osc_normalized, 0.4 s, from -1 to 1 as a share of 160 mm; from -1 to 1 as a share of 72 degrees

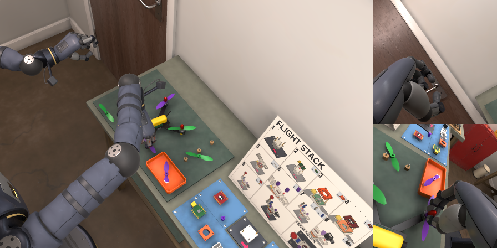R 572 -70 62, 1 0 -100, -27 -96 0, 5, tips 15 36 124, 24 56 125, 6 55 125, -10 43 56, -22 41 51. L 599 271 209, 81 -10 -58, -58 7 -81, 10, tips 18 -29 106, 18 -65 108, 6 -44 74, -10 -40 66, -21 -39 60. Camera 176 -637 1246, 39 38 -84, 76 -64 6

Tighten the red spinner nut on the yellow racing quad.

[-0.001, 0.000, 0.008, -0.001, 0.000, 0.131, 0.82, -0.012, -0.061, 0.013, 0.006, 0.037, 0.009, 0.001, 0.041, 0.015, 0.000, 0.000, 0.000, 0.000, 0.000, 0.000, 0.000, 0.000, 0.000, 0.000, 0.000, 0.000, 0.78, 0.000, 0.000, 0.000, 0.000, 0.000, 0.000, 0.000, 0.000, 0.000, 0.000, 0.000, 0.000, 0.000, 0.000, 0.000]
